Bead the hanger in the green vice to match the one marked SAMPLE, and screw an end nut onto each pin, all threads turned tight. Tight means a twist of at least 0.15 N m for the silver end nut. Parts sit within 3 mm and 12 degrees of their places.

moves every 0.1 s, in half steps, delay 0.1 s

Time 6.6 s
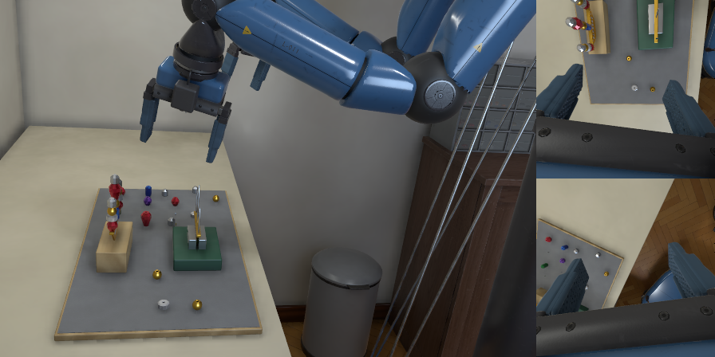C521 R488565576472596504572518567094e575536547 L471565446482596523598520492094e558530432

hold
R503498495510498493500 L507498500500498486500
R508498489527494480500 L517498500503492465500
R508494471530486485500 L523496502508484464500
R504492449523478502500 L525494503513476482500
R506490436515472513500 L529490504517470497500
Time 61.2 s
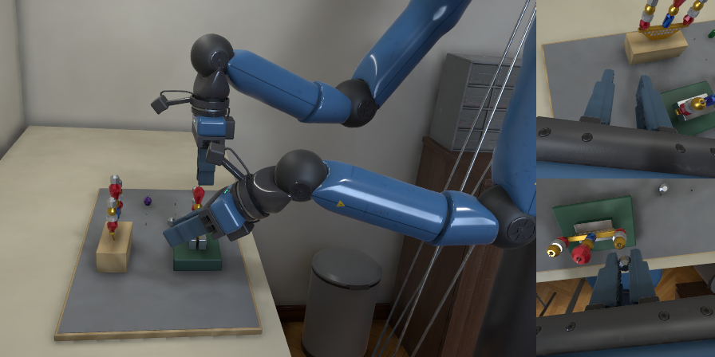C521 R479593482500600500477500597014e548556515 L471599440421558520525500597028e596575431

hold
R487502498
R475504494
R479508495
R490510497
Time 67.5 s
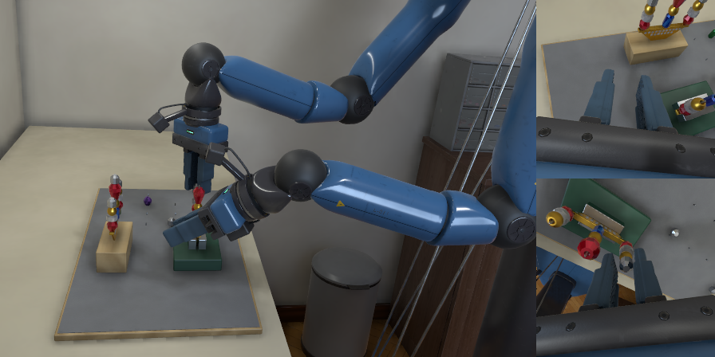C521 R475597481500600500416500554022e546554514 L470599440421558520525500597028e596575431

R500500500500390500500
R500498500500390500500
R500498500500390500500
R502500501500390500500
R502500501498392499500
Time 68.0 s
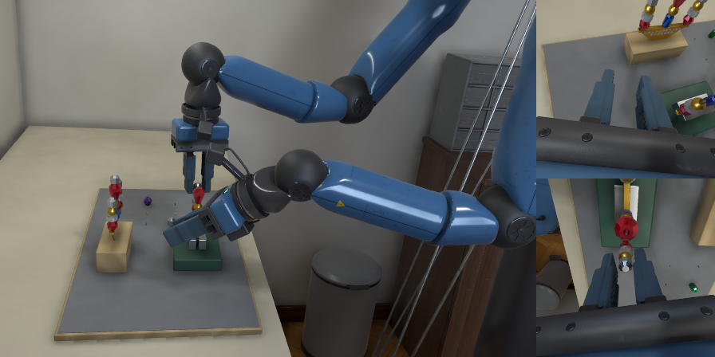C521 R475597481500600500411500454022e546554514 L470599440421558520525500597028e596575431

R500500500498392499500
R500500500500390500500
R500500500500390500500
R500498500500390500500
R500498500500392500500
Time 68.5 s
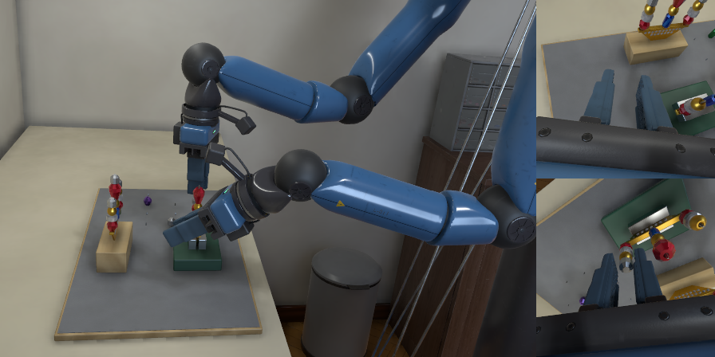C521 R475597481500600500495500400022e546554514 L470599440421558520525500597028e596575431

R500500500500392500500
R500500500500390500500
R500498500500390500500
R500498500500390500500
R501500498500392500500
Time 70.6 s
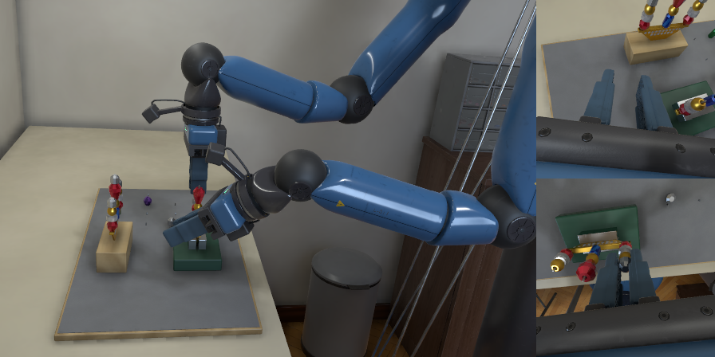C521 R475597481500600500477500597014e546554514 L470599440421558520525500597028e596575431

R500498500500592500500
R500498500502608501500
R500498500502610501500
R500498500500610500500
R502498501500610500500
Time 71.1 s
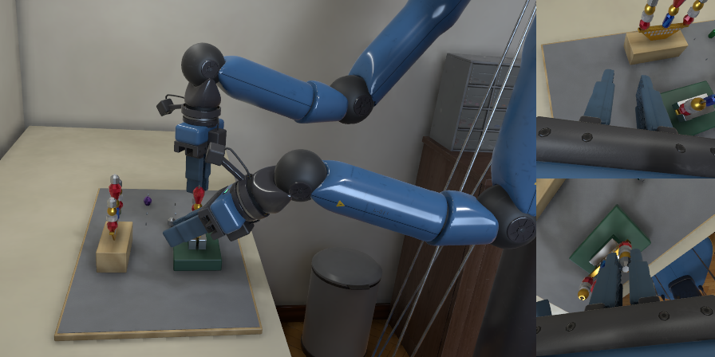C521 R475597481500600500550500587014e546554514 L470599440421558520525500597028e596575431

R502498501500610500500
R502498501500610500500
R502498501500610500500
R502498501500610500500
R502498501500610500500
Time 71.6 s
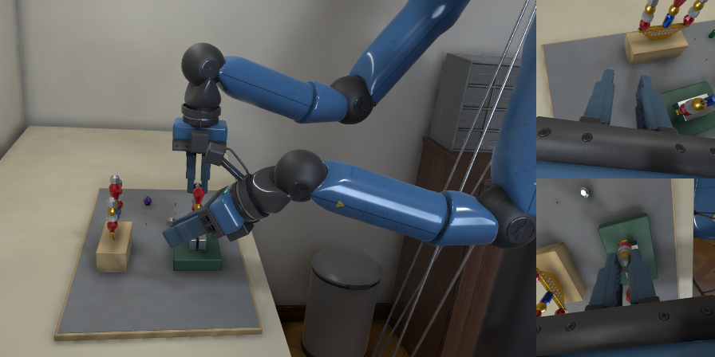C521 R475597481500600500600500500014e546554514 L470599440421558520525500597028e596575431

R502498501500610500500
R502498501500610500500
R502498501500610500500
R502498501501610498500
R502498501500610500500
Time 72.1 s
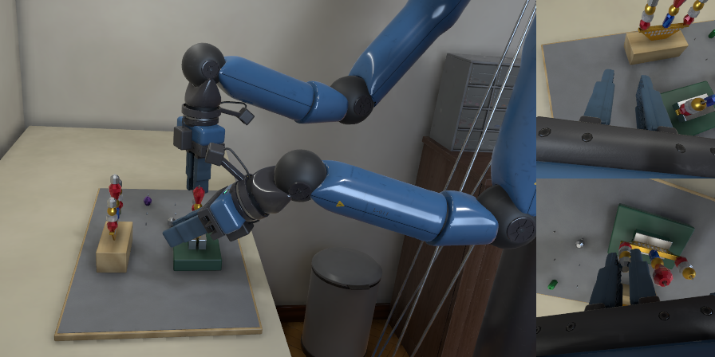C521 R475597481500600500550500414014e546555514 L470599440421558520525500597028e596575431

R502498501500610500500
R502498501500610500500
R503498500500610500500
R503498500500610500500
R503498500500610500500
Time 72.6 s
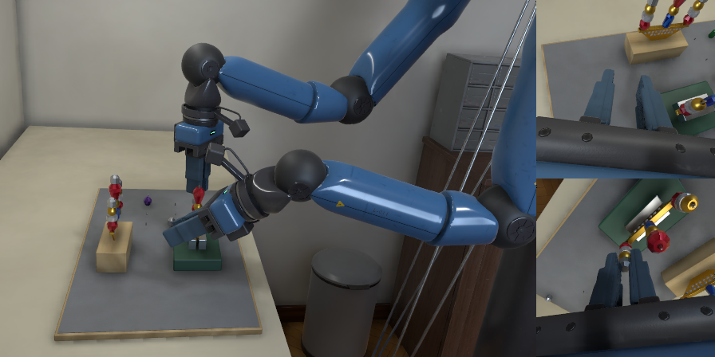C521 R475597481500600500451500413014e546554514 L470599440421558520525500597028e596575431

R502498501500610500500
R502498501500610500500
R502498501500610500500
R500498500500610500500
R500498500500610500510
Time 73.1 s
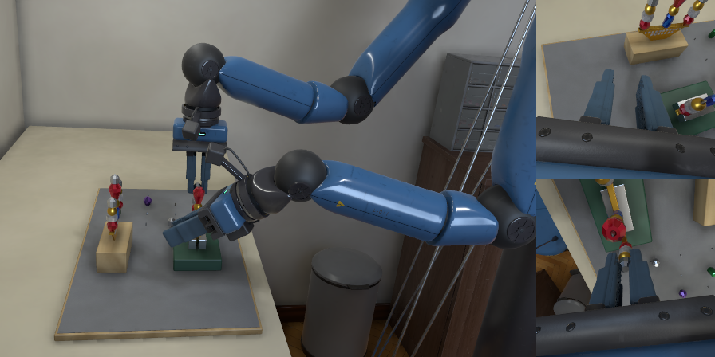C521 R475597481500600500400500499014e546555514 L470599440421558520525500597028e596575431

R501498498500610500508
R500498500500602500500
R500498500500564500500
hold
hold
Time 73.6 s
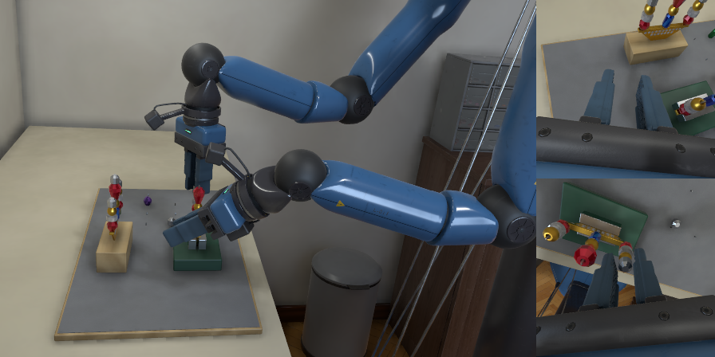C521 R475597481500600500437500578022e546554514 L470599440421558520525500597028e596575431

R502500501500500500500
hold
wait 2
R501498498500454500500
R501498498500408500500
R500498500500392500500
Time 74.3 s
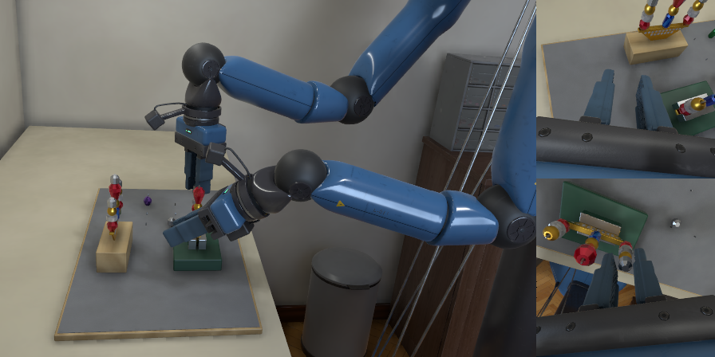C521 R475597481500600500428500569022e546554514 L470599440421558520525500597028e596575431

R500500500500390500500
R500500500500390500500
R500500500500392500500
R500500500500392500500
R500500500500390500500
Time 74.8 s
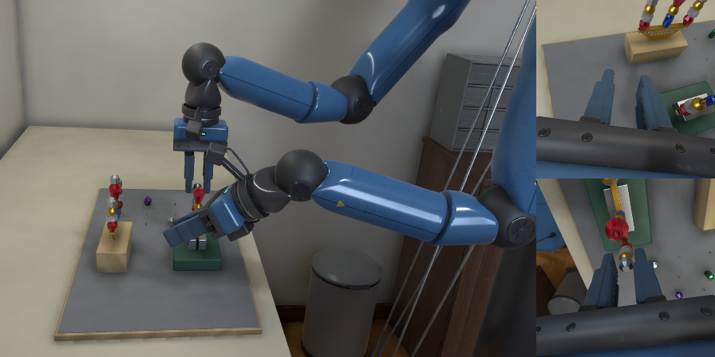C521 R475597481500600500404500474022e546554514 L470599440421558520525500597028e596575431

R500498500500390500500
R502498501500390500500
R502500501500390500500
R500500500500392500500
R500500500500392500500
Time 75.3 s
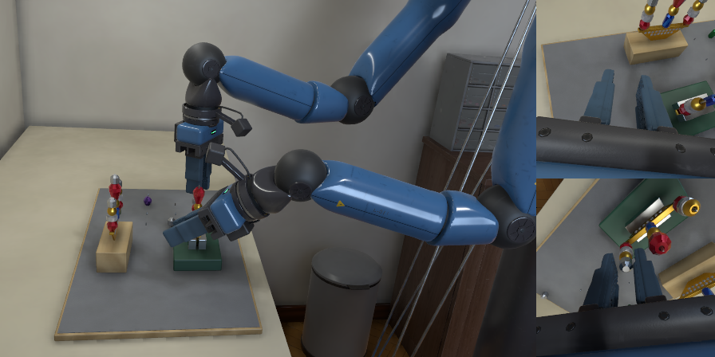C521 R475597481500600500475500403022e546555514 L470599440421558520525500597028e596575431

R500498500500390500500
R500500500500390500500
R500498500500390500500
R500500500500392500500
R500500500500392500500
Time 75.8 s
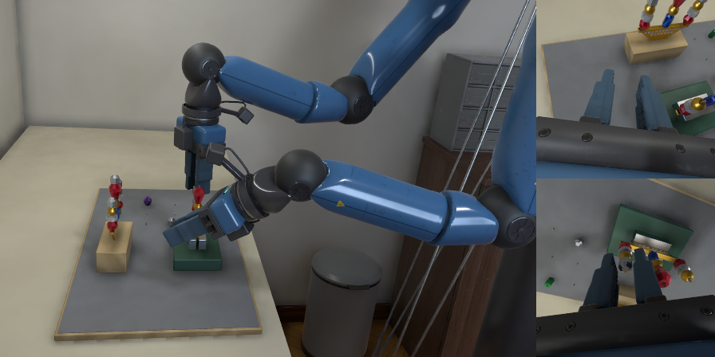C521 R475597481500600500570500429022e546554514 L470599440421558520525500597028e596575431

R500500500500390500500
R500498500500390500500
R502498501500390500500
R502500501500390500500
R500500500500392500500
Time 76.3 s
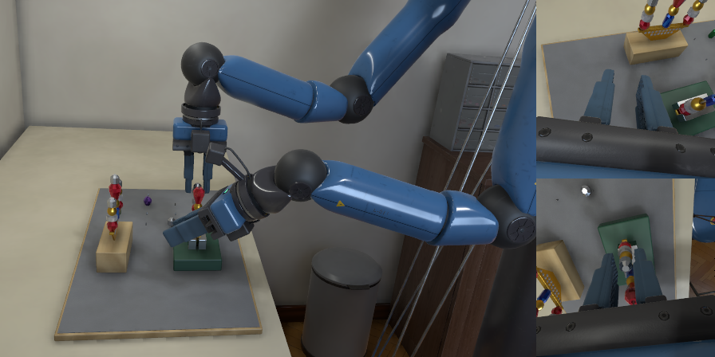C521 R475597481500600500597500525022e546554514 L470599440421558520525500597028e596575431

R500500500500390500500
R501498498500390500500
R501500498500390500500
R500500500499390502500
R500500500499398502478
